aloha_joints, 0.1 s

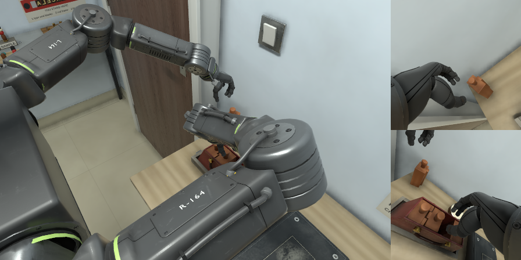R joints 101 8 -121 97 56 -67 110, 535 24 952, 2 -1 -100, 99 -11 2, 29, tips 12 18 104, 20 61 106, 5 60 105, -9 34 55, -18 32 50. L joints 99 35 -121 77 70 -42 59, 668 215 967, -1 0 -100, -100 -3 1, 35, tips 12 -16 104, 20 -63 105, 5 -63 105, -8 -34 56, -18 -32 50. Torso joints 769. Base. Camera 170 -336 1550, 40 58 -71, 81 -59 -3
[1.721, 0.609, -2.103, 1.343, 1.215, -0.736, 1.037, 0.44, 0.012, -0.016, 0.104, 0.020, -0.063, 0.105, 0.005, -0.063, 0.105, -0.008, -0.034, 0.056, -0.018, -0.032, 0.050, 1.762, 0.138, -2.117, 1.697, 0.976, -1.164, 1.920, 0.36, 0.012, 0.018, 0.104, 0.020, 0.061, 0.106, 0.005, 0.060, 0.105, -0.009, 0.034, 0.055, -0.018, 0.032, 0.050, 0.769, 0.000, 0.000, 0.000]

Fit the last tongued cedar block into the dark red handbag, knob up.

[1.641, 0.475, -2.091, 1.171, 1.192, -0.746, 1.128, 0.44, 0.012, -0.015, 0.104, 0.020, -0.064, 0.105, 0.005, -0.064, 0.105, -0.008, -0.034, 0.055, -0.017, -0.032, 0.050, 1.812, 0.358, -2.120, 1.888, 0.920, -1.111, 1.819, 0.37, 0.012, 0.019, 0.104, 0.020, 0.061, 0.106, 0.005, 0.060, 0.105, -0.009, 0.034, 0.054, -0.018, 0.032, 0.049, 0.770, 0.000, 0.000, 0.000]
